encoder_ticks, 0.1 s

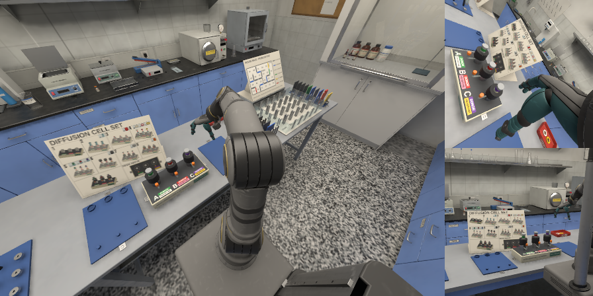R joints 41 2 9 105 38 60 -78, 439 -122 260, 0 0 -100, 86 51 0, 81, tips 13 -11 103, 18 89 104, 3 89 105. Torso joints 575. Base. Camera 2 109 697, 54 -42 -73, -61 -79 0
2514,2067,2145,3247,2480,2734,1155,81,13,-11,103,18,89,104,3,89,105,575,0,0,2048

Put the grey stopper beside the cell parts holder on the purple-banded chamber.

done
